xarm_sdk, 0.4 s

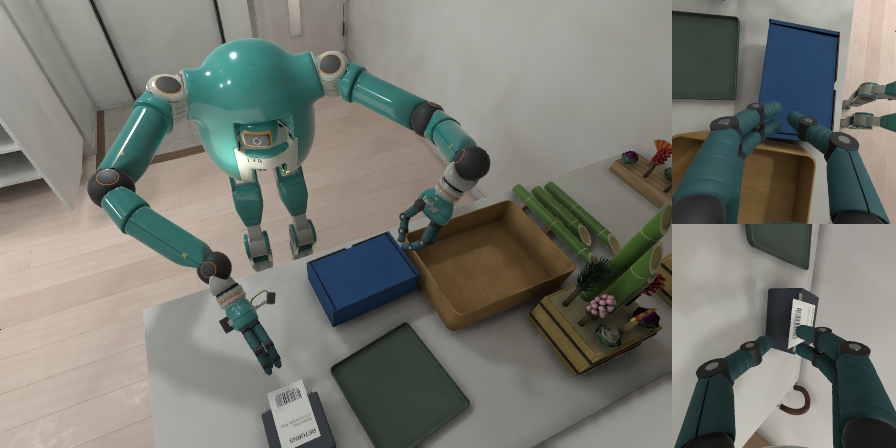R 771 -130 95, 81 28 -52, 48 18 86, 26, tips 0 -22 145, 12 21 146, -12 21 146. L 619 244 185, 5 -52 -85, -98 -20 7, 6, tips 0 12 146, 12 -11 146, -12 -11 147. Base. Camera 1093 -94 897, -61 21 -76, 31 95 1
right.set_servo_cartesian([771.1, -130.5, 95.3, 121.0, 0.5, 109.4])
right.set_gripper_position(174)
right.move_thumb(0.0, -22.2, 145.0)
right.move_index(11.5, 20.7, 146.5)
right.move_middle(-11.5, 20.8, 146.5)
left.set_servo_cartesian([619.2, 243.8, 184.7, 175.6, -31.4, -76.1])
left.set_gripper_position(38)
left.move_thumb(0.0, 12.1, 145.6)
left.move_index(11.5, -10.6, 146.3)
left.move_middle(-11.5, -10.7, 146.5)
base.move(0.0, 0.0, 0.0)

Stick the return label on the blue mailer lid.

right.set_servo_cartesian([807.6, -118.5, 79.5, 120.9, 0.5, 109.4])
right.set_gripper_position(141)
right.move_thumb(0.0, -19.2, 145.0)
right.move_index(11.5, 16.8, 146.4)
right.move_middle(-11.5, 16.8, 146.5)
left.set_servo_cartesian([619.4, 243.9, 184.6, 175.6, -31.4, -76.1])
left.set_gripper_position(41)
left.move_thumb(0.0, 12.4, 145.7)
left.move_index(11.5, -11.0, 146.5)
left.move_middle(-11.5, -11.0, 146.7)
base.move(0.1, -0.1, 0.0)
